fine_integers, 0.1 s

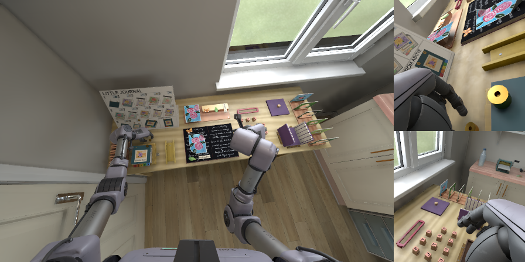R 455 -232 1152, 42 8 -90, 18 -98 0, 96, tips 15 -12 123, 26 105 124, 5 106 125, -16 106 122, -40 102 103. L 507 347 832, 0 0 -100, -60 80 0, 16, tips 15 -25 124, 22 -67 125, 5 -44 74, -11 -40 66, -27 -38 59. Base. Camera 216 1 1722, 37 0 -93, 1 -100 0
45516,-23199,115171,-30130,-2747,-6783,9600,1501,-1204,12307,2592,10542,12444,500,10633,12532,-1610,10618,12174,-3972,10202,10319,50689,34718,83224,10003,-29763,-11,1557,1505,-2490,12433,2226,-6711,12549,500,-4384,7379,-1129,-3983,6579,-2707,-3775,5945,0,0,0

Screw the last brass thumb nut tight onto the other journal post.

45519,-23203,115176,-30126,-2750,-6779,9600,1499,-1201,12307,2591,10539,12445,500,10631,12533,-1610,10615,12175,-3972,10200,10320,50798,34713,81836,10102,-29733,-3,1559,1512,-2597,12433,2227,-6718,12551,500,-4397,7361,-1135,-3982,6589,-2735,-3769,5954,2,-10,0
